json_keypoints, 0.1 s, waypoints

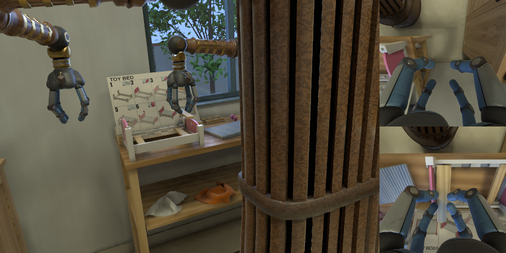R 521 107 915, 0 -1 -100, 72 69 -1, 31, tips 0 -27 176, 24 5 175, 4 24 175, -26 -5 176. L 490 563 963, 0 0 -100, -69 73 0, 61, tips 0 40 178, 40 0 179, 0 -41 179, -40 0 178. Base. Camera -561 496 1144, 90 -34 -26, -38 -92 -8
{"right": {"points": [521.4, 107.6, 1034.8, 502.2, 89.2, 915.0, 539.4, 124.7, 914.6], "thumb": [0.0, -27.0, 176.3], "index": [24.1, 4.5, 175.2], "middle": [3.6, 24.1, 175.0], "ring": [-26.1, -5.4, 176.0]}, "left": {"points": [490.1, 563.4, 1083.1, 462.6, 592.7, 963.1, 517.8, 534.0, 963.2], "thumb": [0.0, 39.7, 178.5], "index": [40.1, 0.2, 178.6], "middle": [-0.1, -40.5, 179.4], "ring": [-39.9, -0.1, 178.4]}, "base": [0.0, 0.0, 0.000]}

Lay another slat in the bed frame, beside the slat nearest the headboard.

{"right": {"points": [521.6, 161.3, 1032.9, 507.8, 148.7, 913.0, 534.4, 174.3, 912.9], "thumb": [0.0, -22.3, 174.1], "index": [15.4, 0.4, 170.8], "middle": [0.1, 16.2, 170.8], "ring": [-16.9, -0.3, 171.4]}, "left": {"points": [489.4, 562.9, 1083.2, 461.8, 592.6, 963.2, 517.4, 533.5, 963.2], "index": [40.9, 1.0, 179.2], "middle": [-0.1, -39.8, 178.8], "ring": [-40.0, 0.0, 178.3]}, "base": [-0.4, -0.1, 0.000]}
